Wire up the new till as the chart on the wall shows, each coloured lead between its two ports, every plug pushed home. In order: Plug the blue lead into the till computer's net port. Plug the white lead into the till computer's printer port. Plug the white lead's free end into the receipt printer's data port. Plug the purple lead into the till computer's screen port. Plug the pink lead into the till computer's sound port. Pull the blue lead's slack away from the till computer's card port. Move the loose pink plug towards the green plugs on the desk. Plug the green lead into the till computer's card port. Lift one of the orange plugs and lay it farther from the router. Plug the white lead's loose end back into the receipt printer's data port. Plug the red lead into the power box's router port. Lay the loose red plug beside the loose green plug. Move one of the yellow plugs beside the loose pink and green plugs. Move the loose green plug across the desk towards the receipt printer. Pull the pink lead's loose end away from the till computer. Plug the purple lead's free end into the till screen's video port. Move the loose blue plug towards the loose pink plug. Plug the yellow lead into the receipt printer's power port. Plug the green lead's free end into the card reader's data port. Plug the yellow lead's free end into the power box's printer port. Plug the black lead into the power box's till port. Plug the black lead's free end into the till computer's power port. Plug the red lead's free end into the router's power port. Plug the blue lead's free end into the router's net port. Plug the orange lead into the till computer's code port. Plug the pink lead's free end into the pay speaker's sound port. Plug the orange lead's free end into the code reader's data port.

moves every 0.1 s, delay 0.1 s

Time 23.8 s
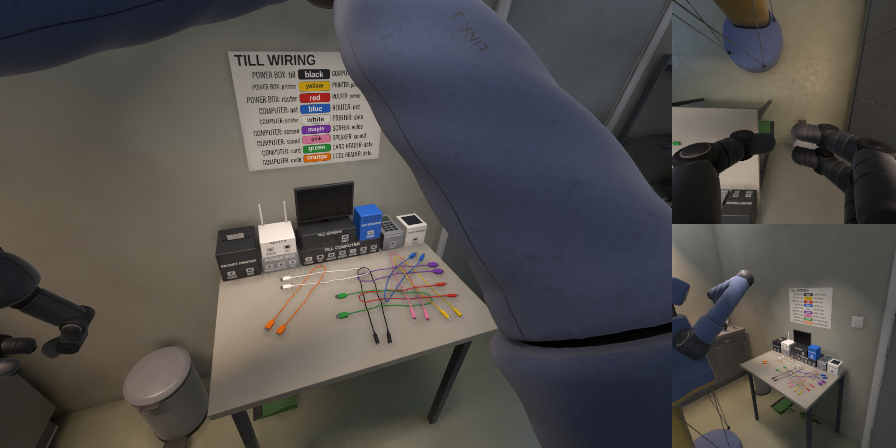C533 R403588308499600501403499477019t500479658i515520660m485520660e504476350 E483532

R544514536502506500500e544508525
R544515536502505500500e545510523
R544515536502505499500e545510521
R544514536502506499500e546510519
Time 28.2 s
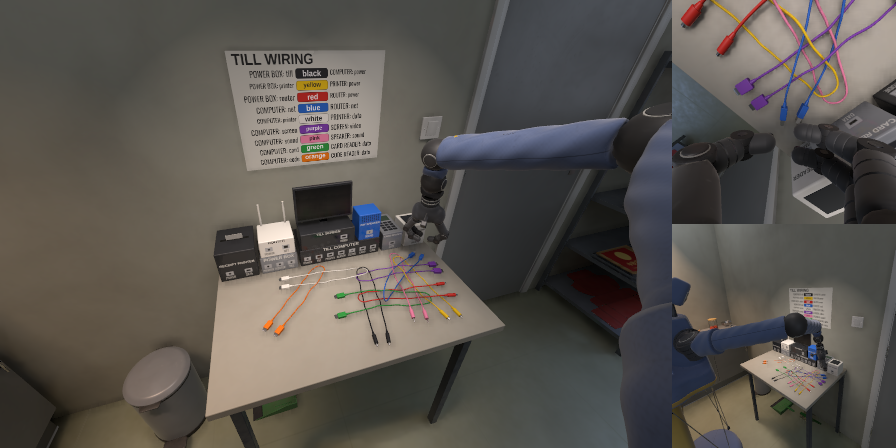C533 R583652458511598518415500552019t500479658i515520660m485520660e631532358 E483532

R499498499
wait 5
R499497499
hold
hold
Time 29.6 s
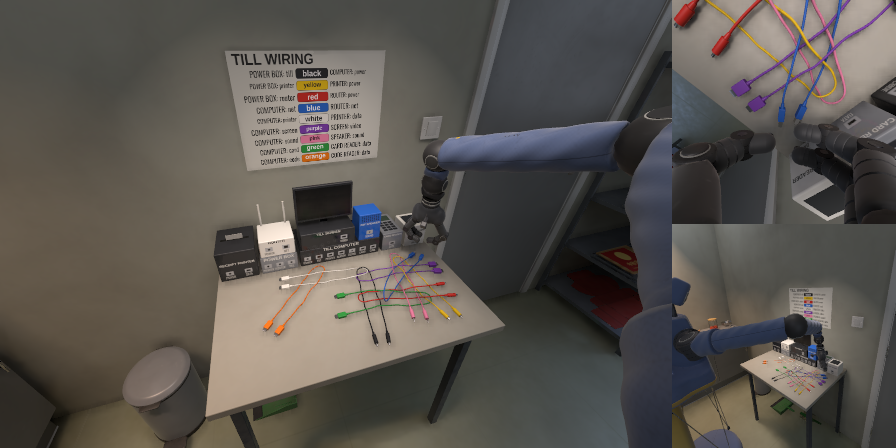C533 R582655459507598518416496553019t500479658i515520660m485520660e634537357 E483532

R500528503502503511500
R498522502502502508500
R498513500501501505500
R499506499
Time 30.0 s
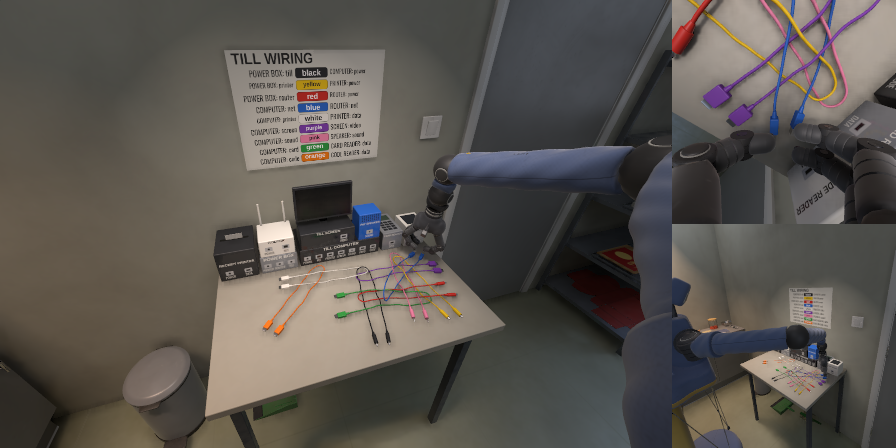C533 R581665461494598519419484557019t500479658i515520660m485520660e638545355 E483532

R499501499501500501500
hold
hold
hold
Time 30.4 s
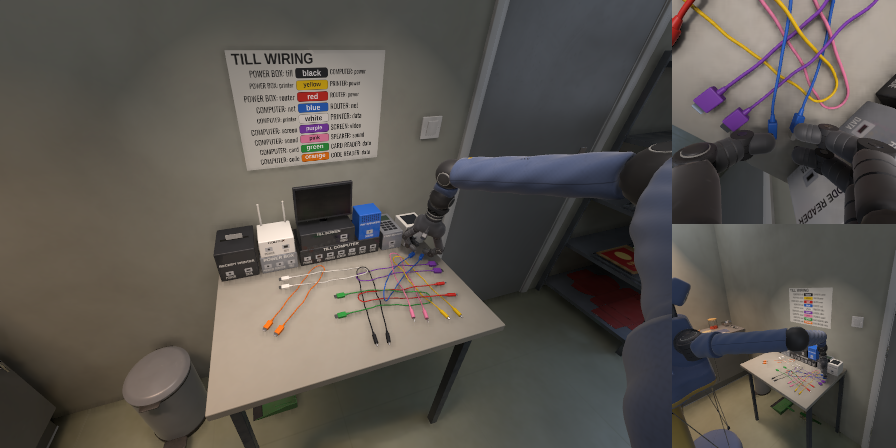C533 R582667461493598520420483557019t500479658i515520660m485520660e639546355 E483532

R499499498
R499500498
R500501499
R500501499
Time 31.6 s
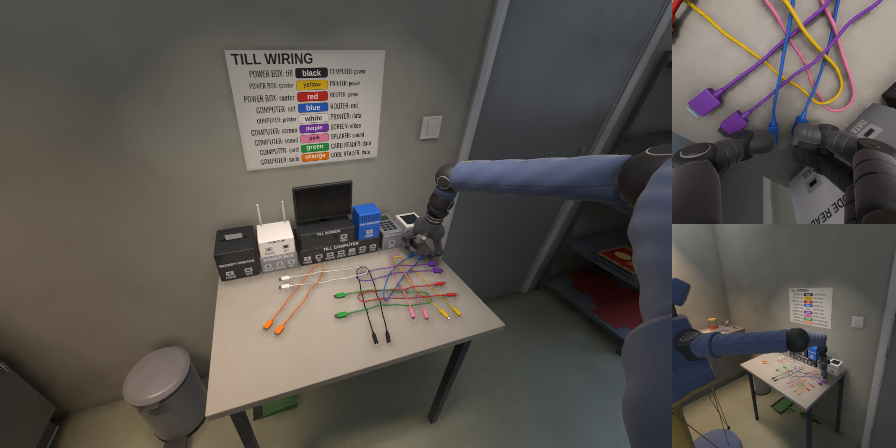C533 R582670461493598520420483557019t500479658i515520660m485520660e639547355 E483532

R499500499
R499500499
R499501499
hold
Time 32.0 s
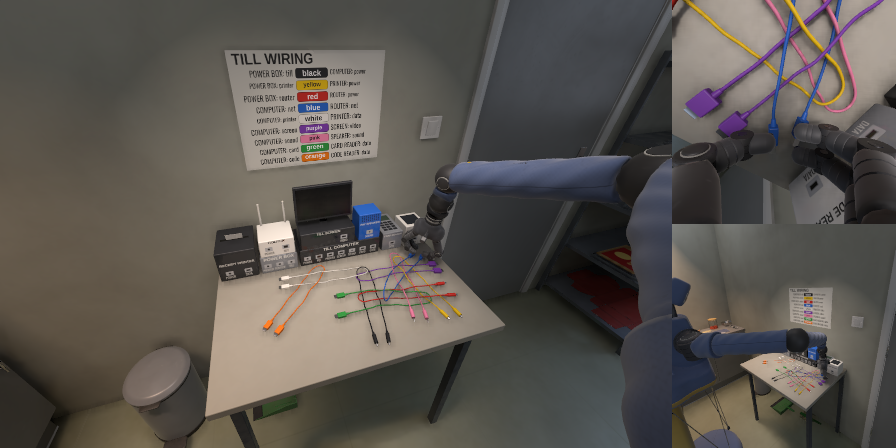C533 R582670461493598520420483557019t500479658i515520660m485520660e639548355 E483532

R500500498
R500500498
R500501499
R499498499t500499501
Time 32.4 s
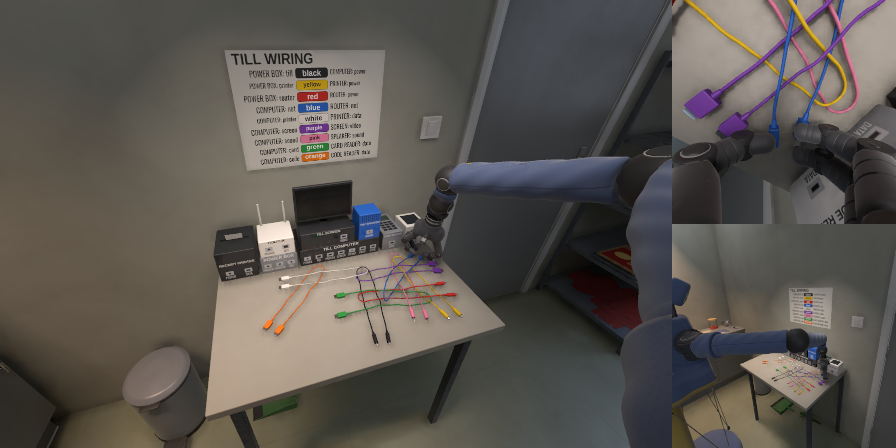C533 R582671461493598520420483557018t500479657i515520660m485520660e639548355 E483532

R499497499
hold
hold
Rt500499501
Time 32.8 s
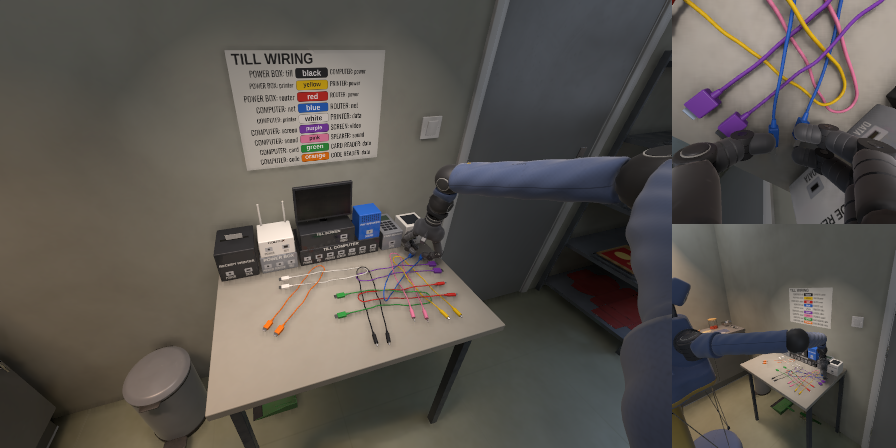C533 R582671461493598520420483557019t500479658i515520660m485520660e639548355 E483532

hold
hold
hold
hold
R501499498500500499500
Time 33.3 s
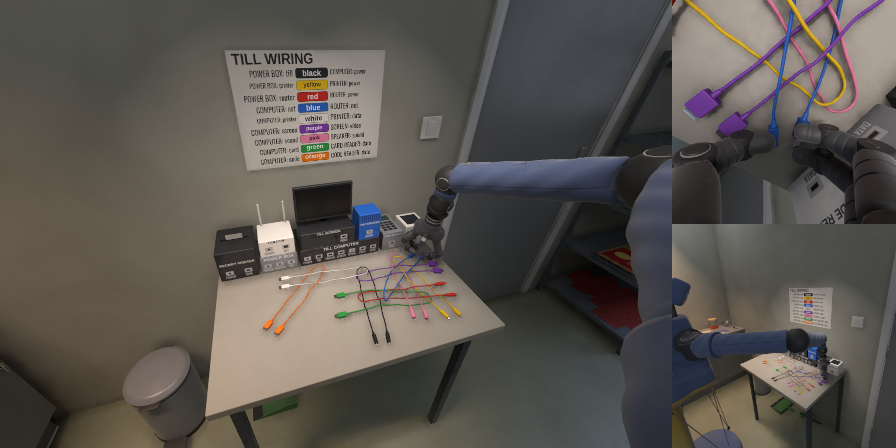C533 R582671461493598520420483557019t500479659i515520660m485520660e639548355 E483532

R502499497
R502499497499500498500
R503500496498500497500
R502500497498500497500
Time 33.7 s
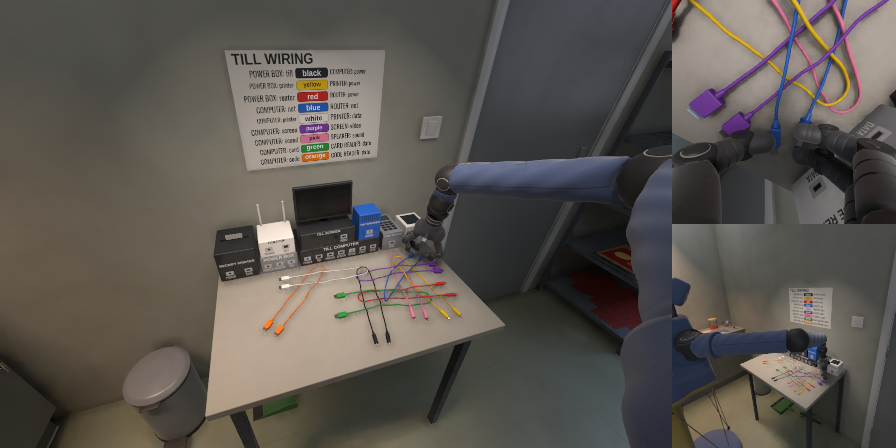C533 R583671460495598519419485557019t500479659i515520660m485520660e638547356 E483532

R503500496498500497500
R503501497t500498501
R502501497499500498500
R503498496499500498500
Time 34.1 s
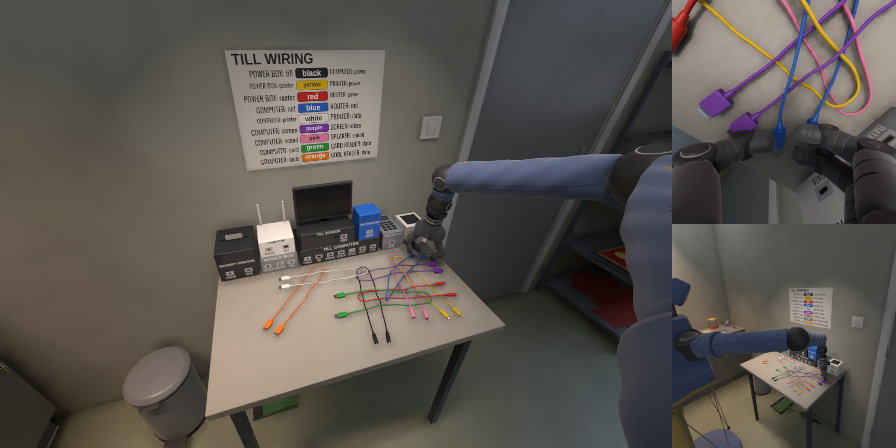C533 R584672459498599516419489557020t500478659i515520660m485520660e636547357 E483532

R502492497t500501500
R502482496500501498500
R500473495500501497500
R499465494501500494500e496485501
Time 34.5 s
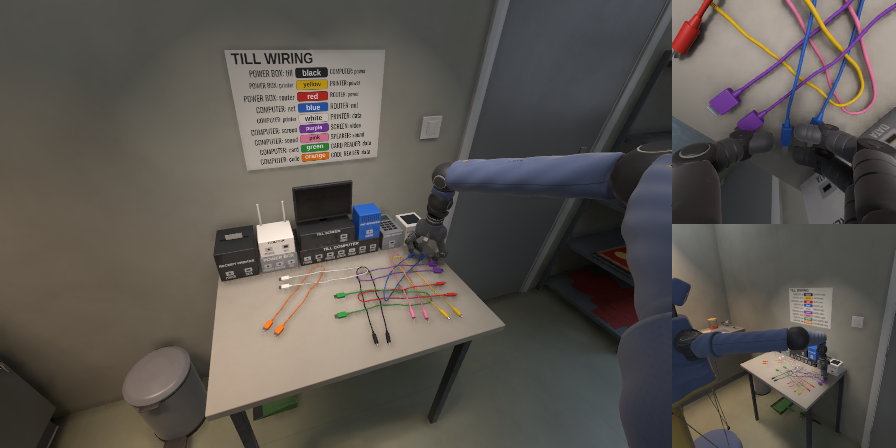C533 R586668458501599516419492558020t500478659i515520660m485520660e637544356 E483532

R498461493501500492500e493480502
R498466493501500492500e492483503
R498476495501500494500e492489504
R499487497
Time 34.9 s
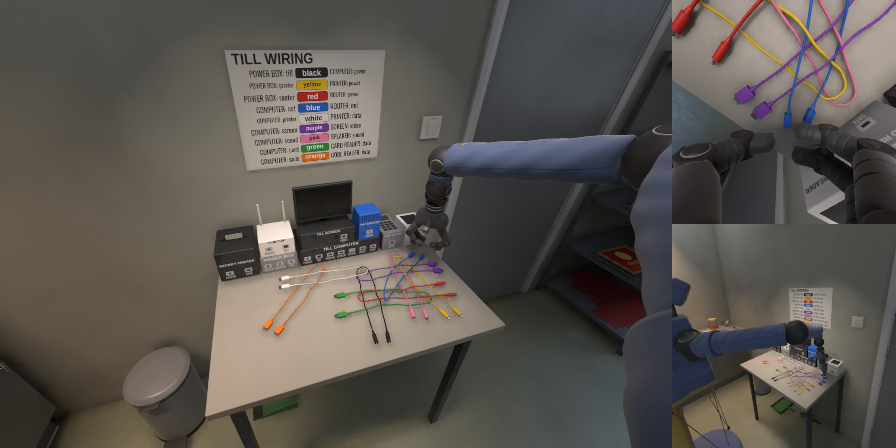C533 R586654456510598518418498558019t500478659i515520660m485520660e636537356 E483532

hold
hold
hold
hold
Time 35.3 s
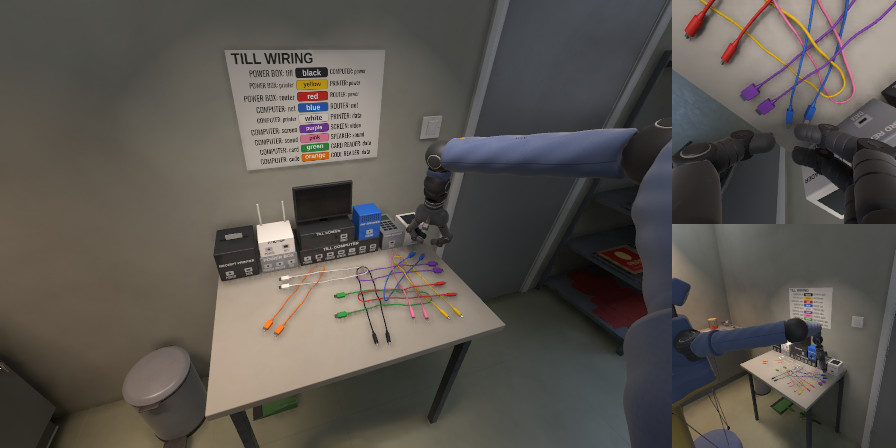C533 R585652455512598518418499558019t500478659i515520660m485520660e635536356 E483532

R499507501497501501500
R499517504494501503500
R499526507492501505500
R500529508491501506500
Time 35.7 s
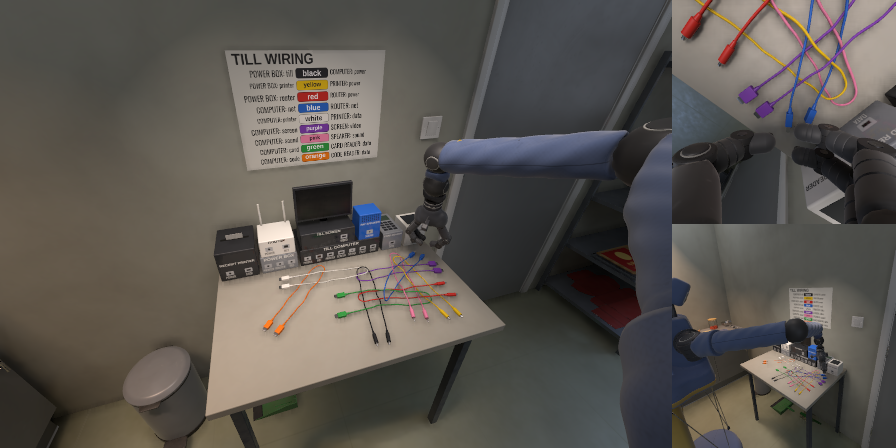C533 R585657457509599512419501559019t500479659i515520660m485520660e631540360 E483532

R500526505493501505500
R499521502496501504500
R500516500e493511506
R500513498e494508505
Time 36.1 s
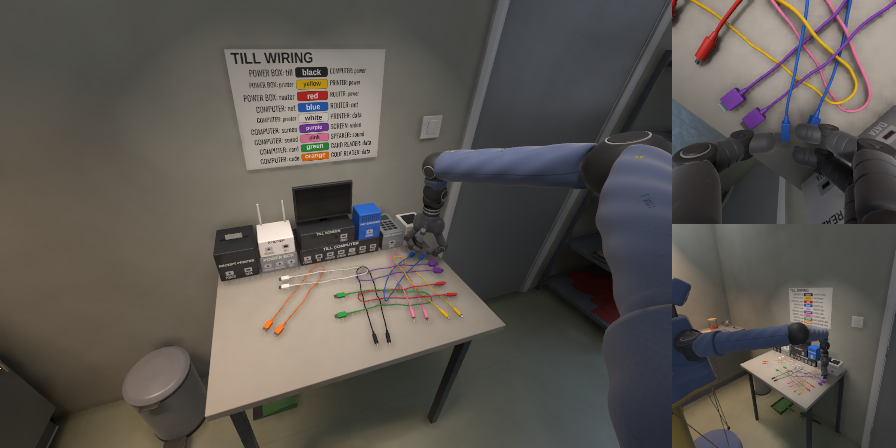C533 R585669459502600502420501560019t500479659i515520660m485520660e627545364 E483532

R501507498
R503502496
R504498496
R504496496
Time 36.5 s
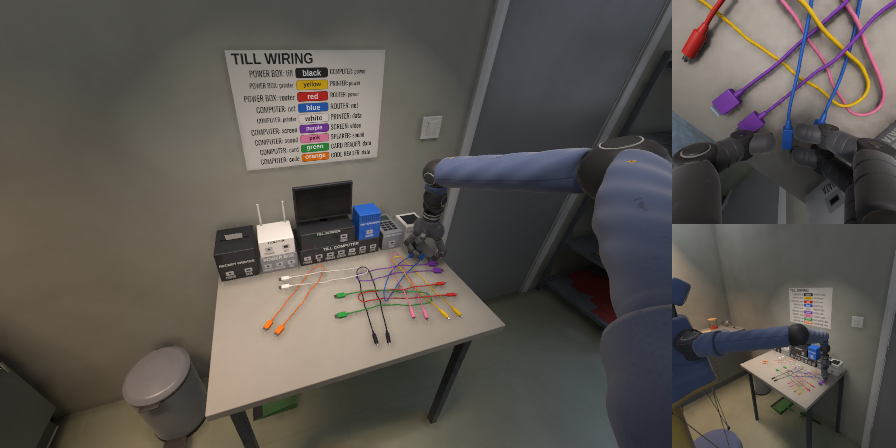C533 R586672458502600503420500560019t500479659i515520660m485520660e628546363 E483532

R504495495
R504496495
R505497495
R505498495
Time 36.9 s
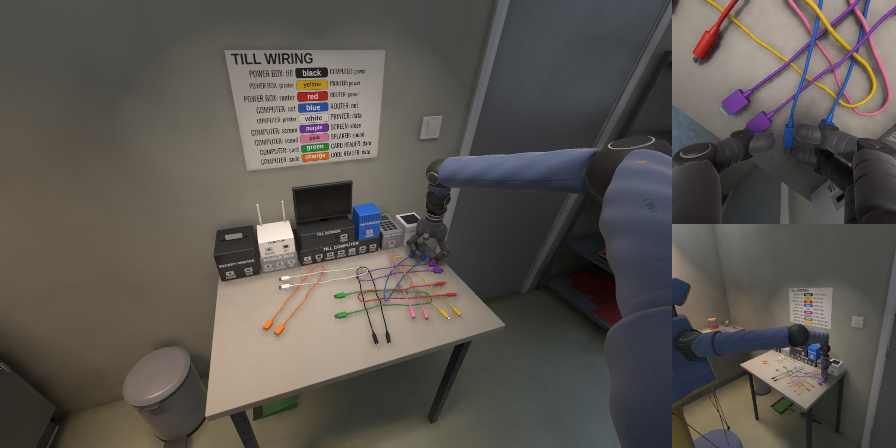C533 R588671457502600503420500560019t500479659i515520660m485520660e630546362 E483532

R503498496
R502499497
hold
R501498498
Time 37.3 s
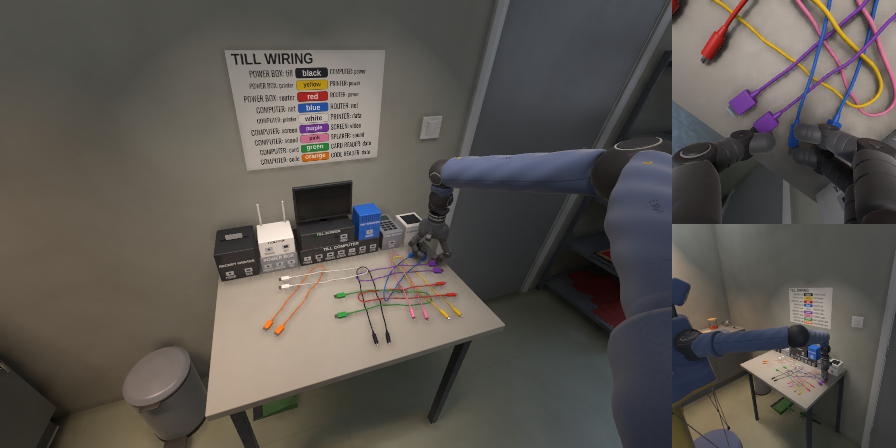C533 R590671456502600503420500560019t500478659i515520660m485520660e631546361 E483532

R500498498
hold
hold
hold
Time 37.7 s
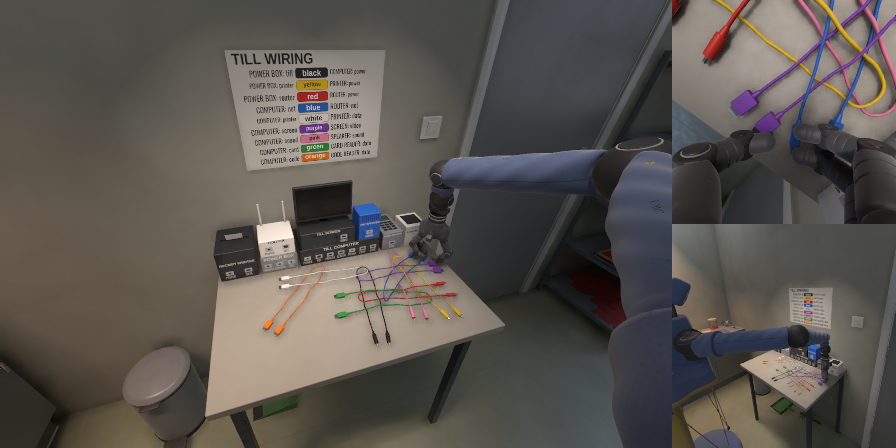C533 R590671456502600503420500560019t500478659i515520660m485520660e631546361 E483532

hold
R499497500
R497496500
R495496502
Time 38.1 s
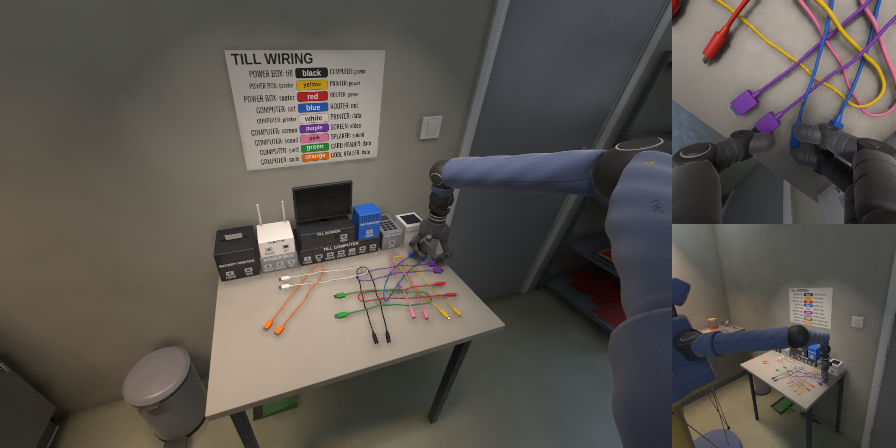C533 R590671456502600503420500560019t500478659i515520660m485520660e631546361 E483532

R494497503
R494498502
R495498501
hold
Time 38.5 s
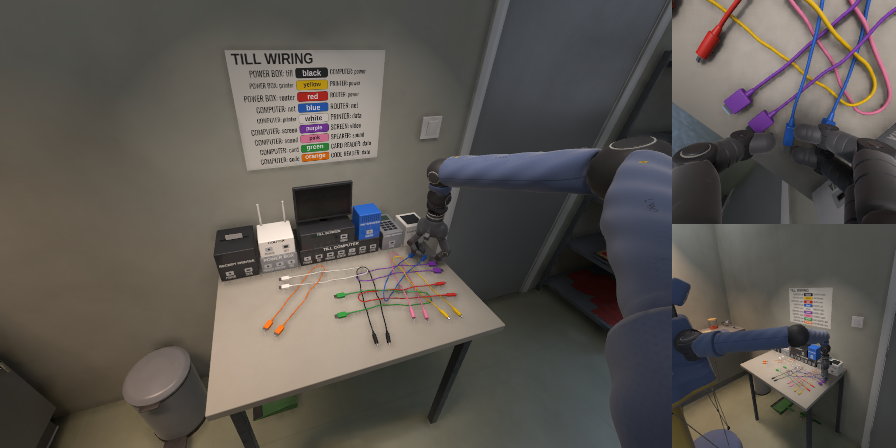C533 R588671457502600503420500560019t500479659i515520660m485520660e629546362 E483532

hold
hold
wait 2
R497499500500504500500
R495500501500508500500
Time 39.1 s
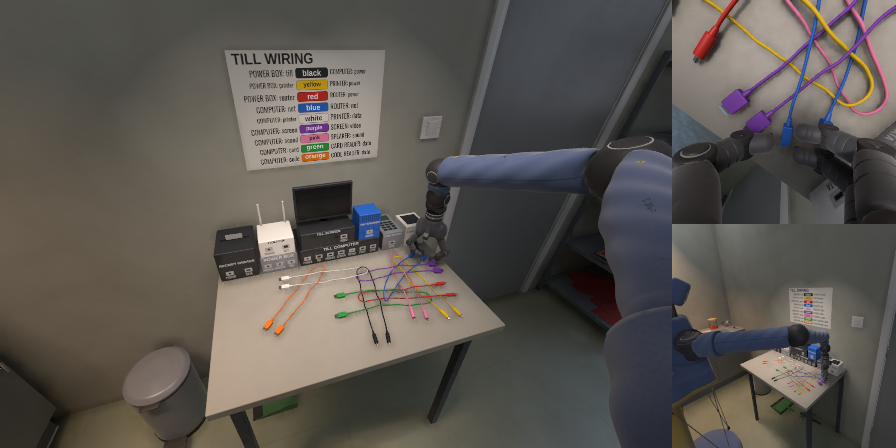C533 R587671457502600503420500560019t500478659i515520660m485520660e629546363 E483532

R495501502500508500500
R497502501500505500500
R497502500
R497500500500501500500
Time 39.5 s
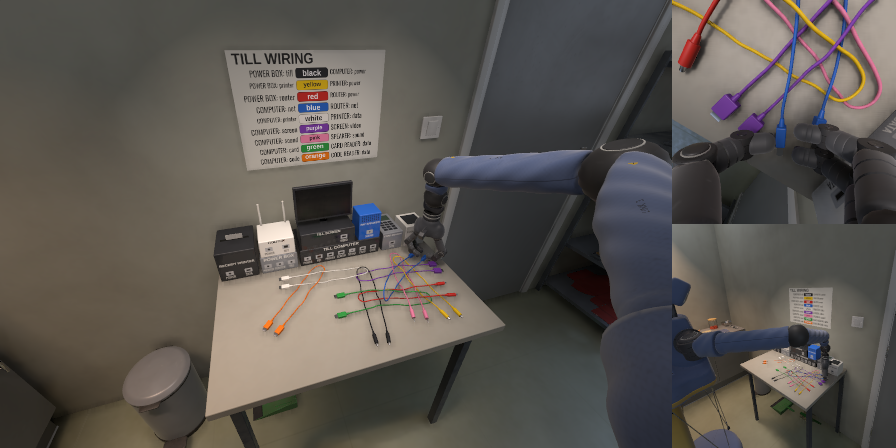C533 R586672458502600502426500567019t500478659i515520660m485520660e627548364 E483532

R497498501
R497496501
R496496502
R496496502
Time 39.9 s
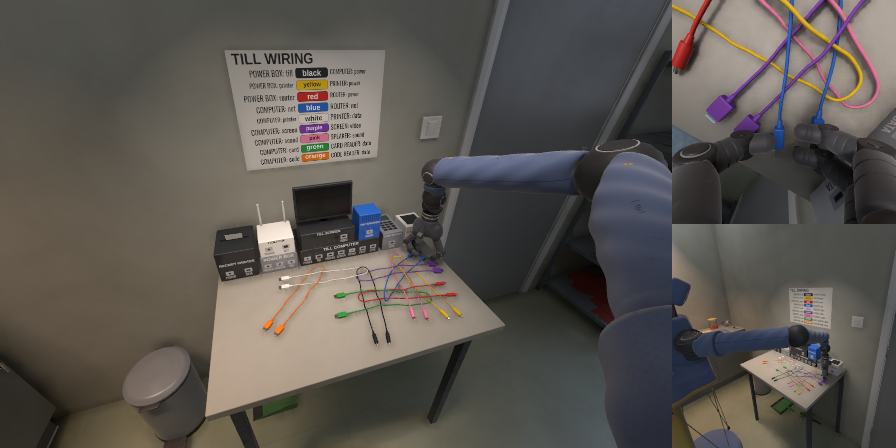C533 R585672459502600502427500568019t500478659i515520660m485520660e626548365 E483532

R496496501
R496496501
R496497502
R496498502
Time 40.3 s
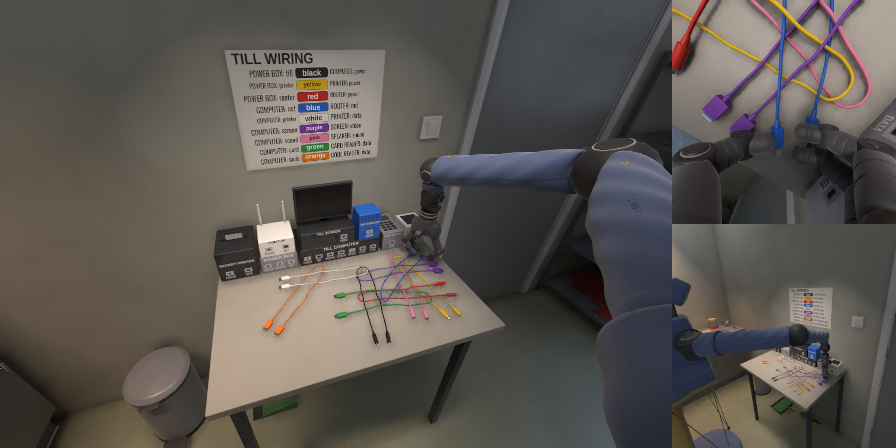C533 R583671461502600502426500568019t500479659i515520660m485520660e624548366 E483532

R497498502
R497499502
R497500501
R497500500e493500504
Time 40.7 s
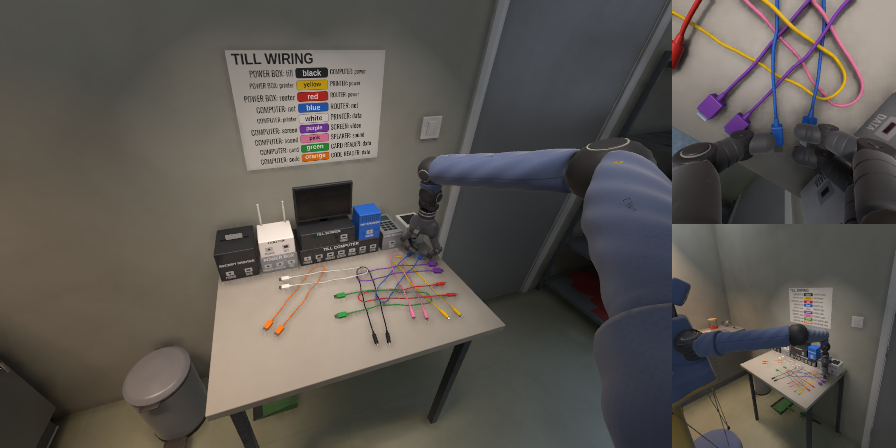C533 R582671462502600502426500568019t500479659i515520660m485520660e623548367 E483532

hold
R499497499
hold
hold
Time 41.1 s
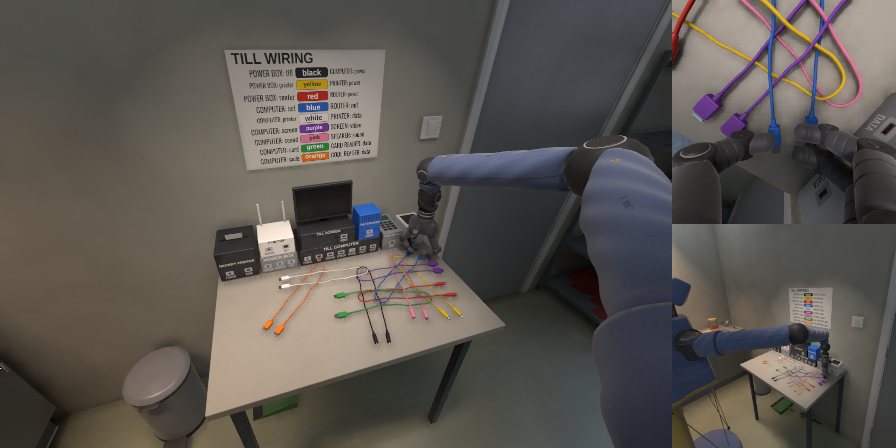C533 R582671462502600502426500568019t500479659i515520660m485520660e622547367 E483532

R499498499
hold
hold
hold
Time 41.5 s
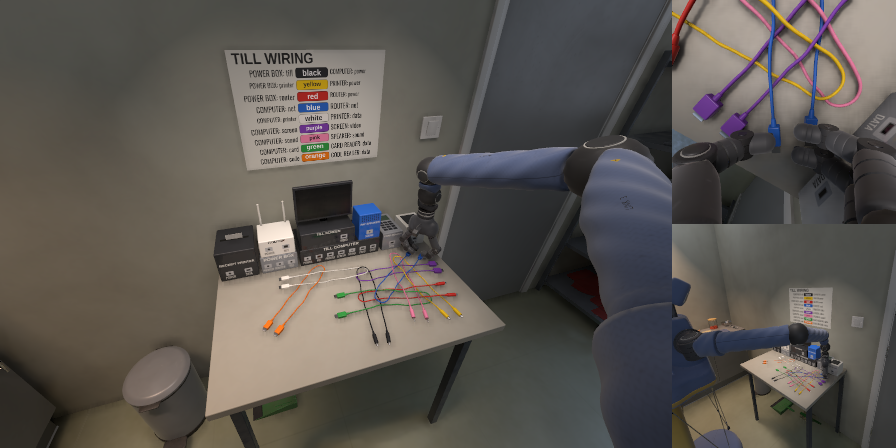C533 R582671462502600502426500568019t500479659i515520660m485520660e622547367 E483532

hold
R499494499
R499488498501500499500
R500478496503499497500
R501469493505497495500
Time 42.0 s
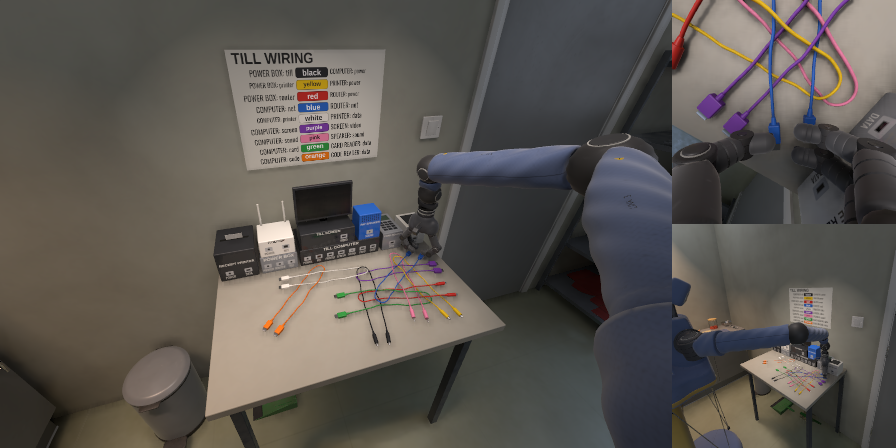C533 R582667462504600504426500567019t500479659i515520660m485520660e624545365 E483532

R501463491507495494500
R501464490508495493500
R500472491507496494500e508485492
R499483494504497496500e503490496
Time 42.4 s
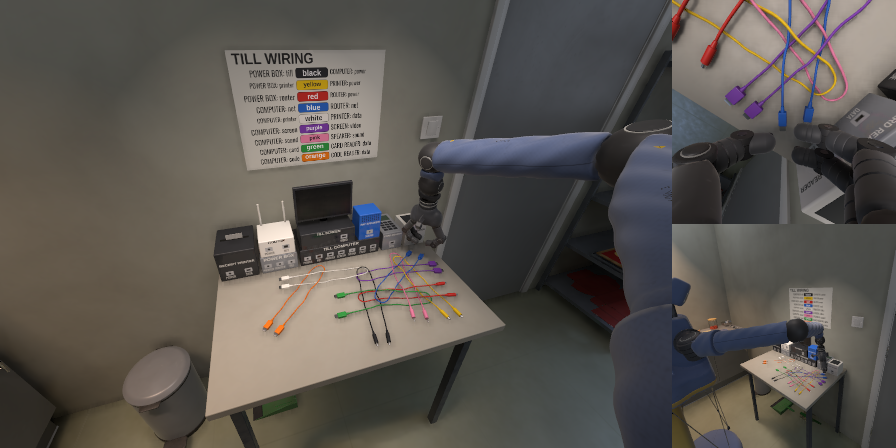C533 R582654459512598515422500562019t500478659i515520660m485520660e630537360 E483532

R499491497e501499499
Re499502501
hold
hold
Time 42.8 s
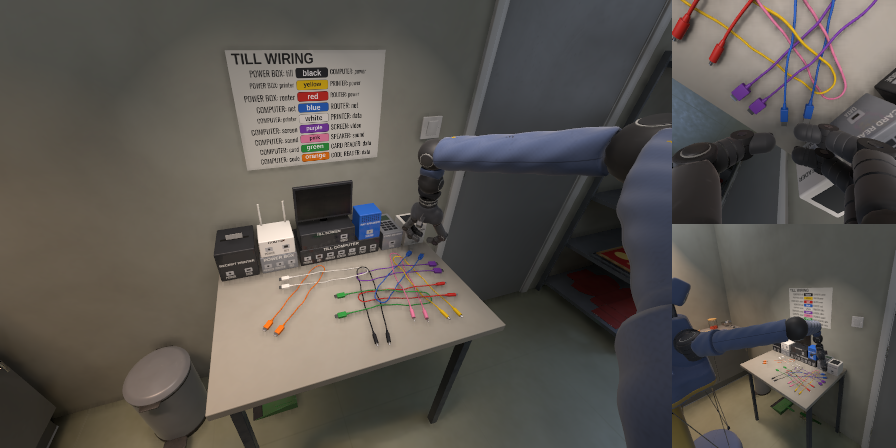C533 R583652458513598517421500561019t500479659i515520660m485520660e631536359 E483532

hold
R500504499500496502500
R501511499498491505500t500499500i500501500m500501500
R503522499496484510500
R503530499494479513500t500498500i500502500m500502500
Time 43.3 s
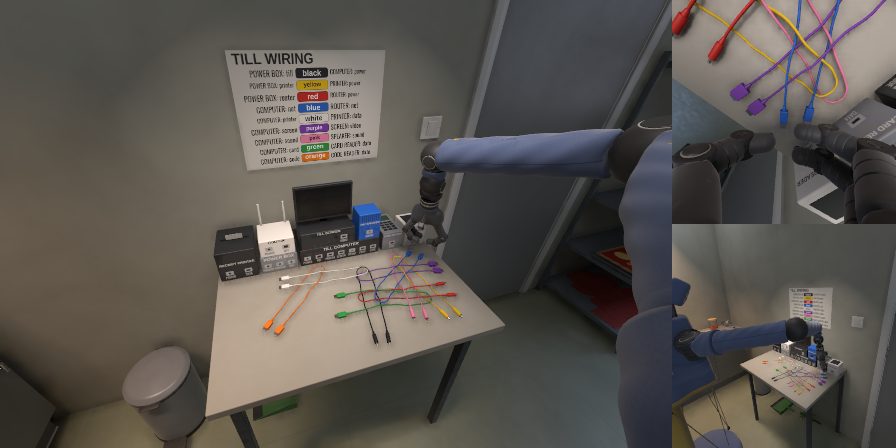C533 R583656458507599515416498554020t500478659i515521660m485521660e634539358 E483532

R503532499494479512500i500501500m500501500
R501528499495482510500e496515505
R500522499497489506500e494512506
R500515498499495501500
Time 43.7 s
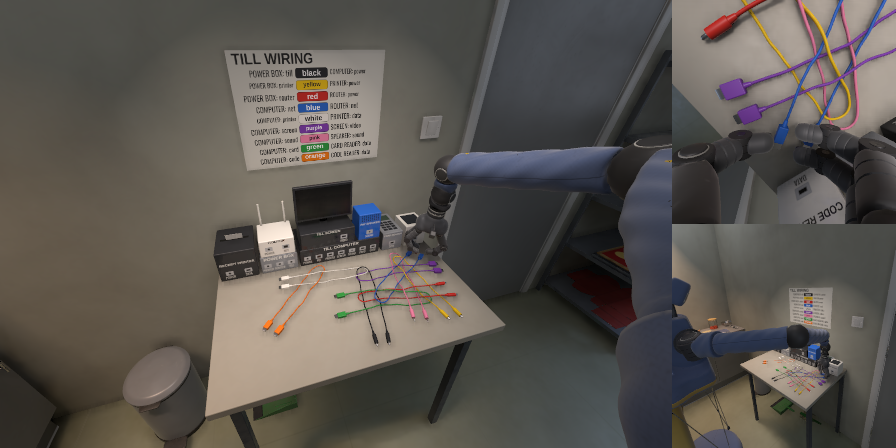C533 R583669458489599506405487529023t500477659i515522660m485522660e634545358 E483532

R499509497502499495500
R497505496505500490500
R496501496505500489500
R497499497504501491500t500505500i500496500m500496500
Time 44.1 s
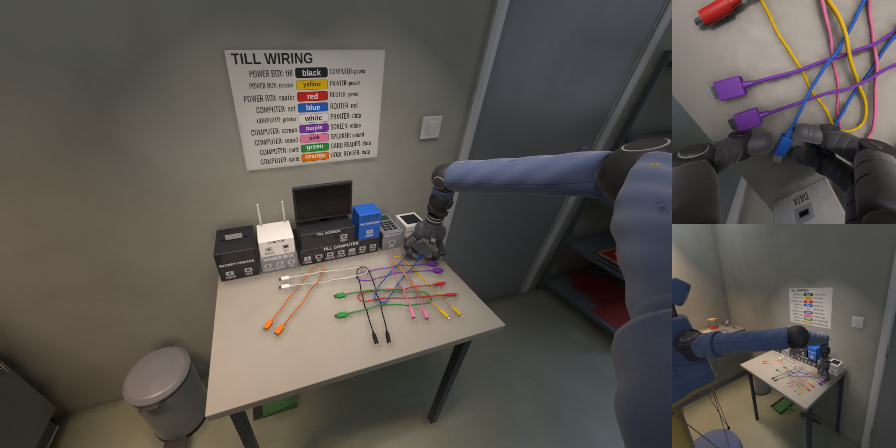C533 R583673458497600509404494527023t500477659i515522660m485522660e632545360 E483532

R499498499502501495500t500506500i500495500m500495500
R500498499501500498500i500495500m500495500
Rt500504500i500495500m500495500
Ri500495500m500495500
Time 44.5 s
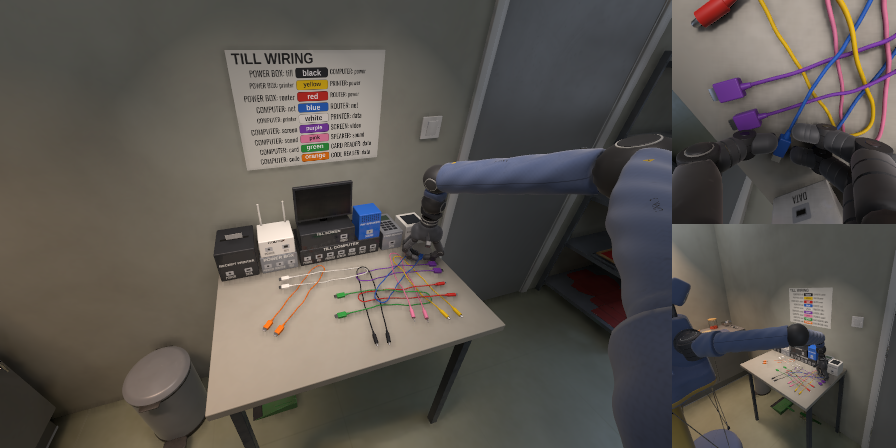C533 R583673458503599512404500527013t500482659i515517660m485517660e631545361 E483532

Rt500503500i500495500m500495500
Rt500504500i500494500m500495500
Rt500499499i500494499m500500499
Ri500497499m500500499
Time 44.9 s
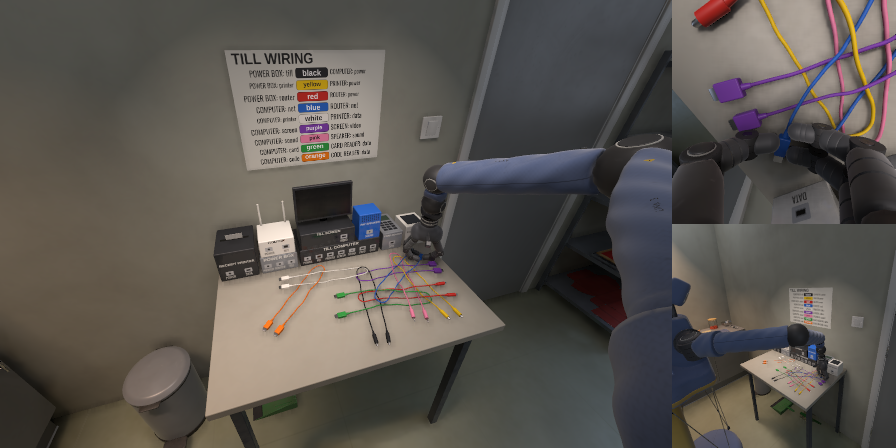C533 R583673458503599512404500527007t500484660i515513661m485513661e631545361 E483532

Rt500503498i500497498m500497499
Rt500506498i500497498m500495499
Rt500507497i500496497m500494498
hold
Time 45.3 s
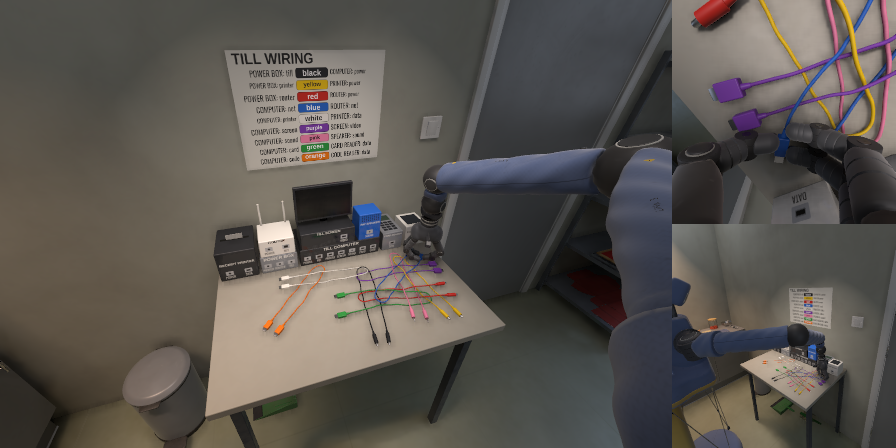C533 R583673458503599512404500527006t500483659i515511661m485513661e631545361 E483532

hold
hold
hold
hold
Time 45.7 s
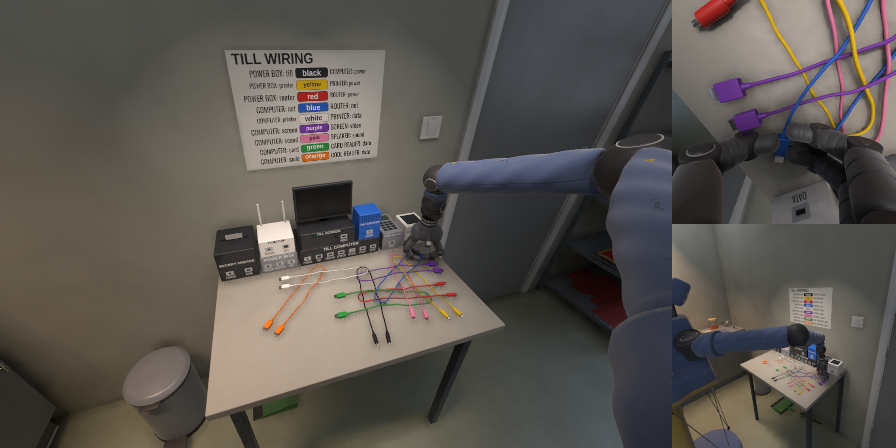C533 R583673458503599512404500527006t500483659i515511660m485513661e631545361 E483532

R499496499t500510495i500493496m500492496
R499492499t500515491i500489493m500488493
R496486498t500516490m500487492
R491480496500499500500i500489494m500486492
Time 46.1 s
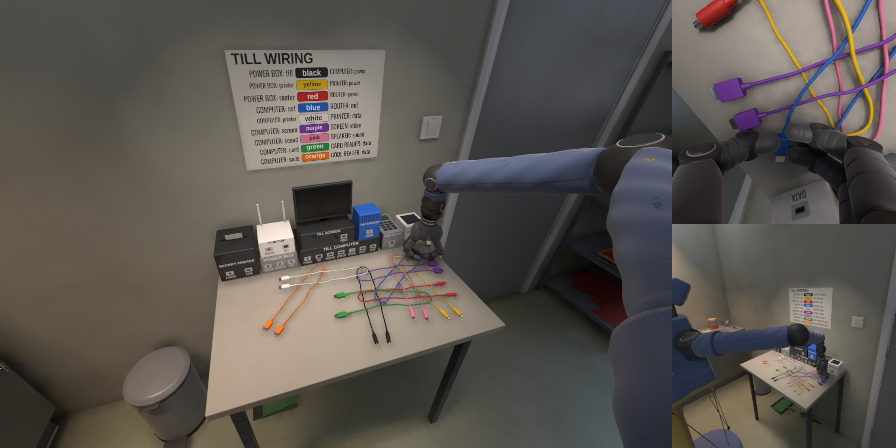C533 R583672457503599512404500527005t500484659i515510659m485514661e631544360 E483532

R481476493500497500500t500514491m500483491e496489501
R471477489500496501500t500512494m500480489e493488503
R460481486501494501500t500509497i500497500m500478487
R453488483501492501500
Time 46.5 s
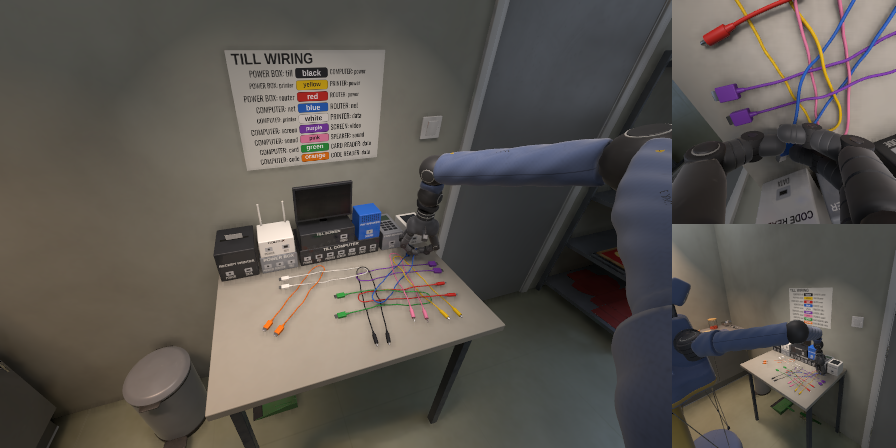C533 R573663455501599513403499523000t500491655i515502655m485517665e630539360 E483532

R449494482501490502500t500507498m500477484
R446497482501489503500e485500510
R446499482501489503500e484498510
R445498481501488503500
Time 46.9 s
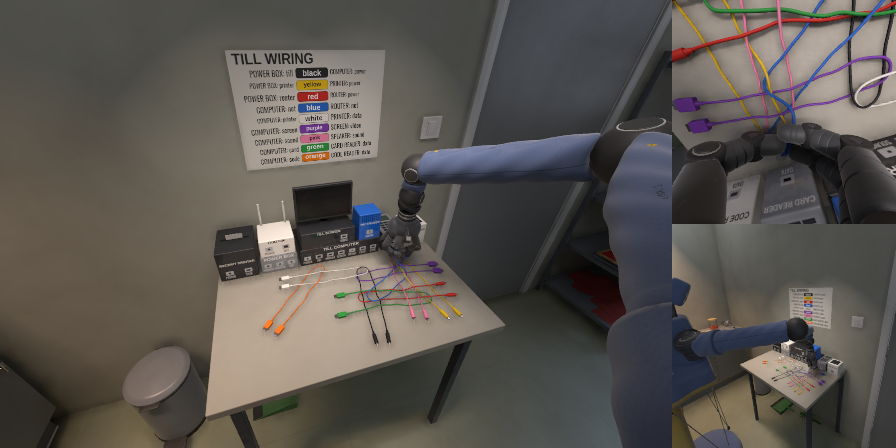C533 R552661448497599515400496508000t500491656i515501655m485517665e625537364 E483532

R447498481500489503500
R445498481500489503500t500507498m500477482e480502512
R446499482501489503500e479502512
R446498482501489503500e477500512
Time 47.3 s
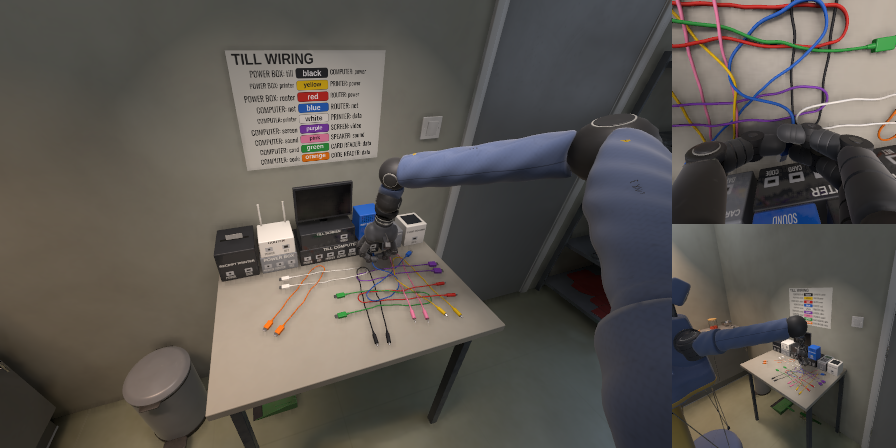C533 R528661441491599515401492492000t500490657i515501656m485517665e616537369 E483532

R446498481500489503500e477503512
R445498482500489504500e476503512
R447499483500489503500e475504512
R451500486500490503500e473504512
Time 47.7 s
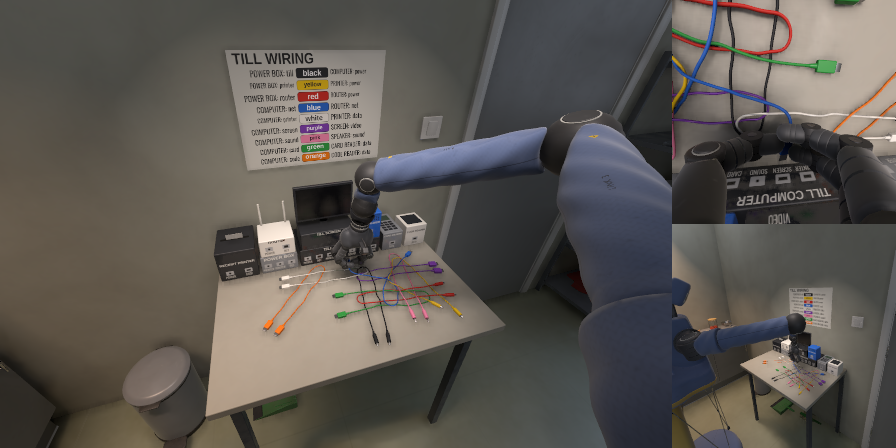C533 R506661434485598513404489476000t500488658i515501656m485516665e605537374 E483532

R458503493500492503500e474506511
R468506502500494502500
R479508509500497502500
R487508513t500512492
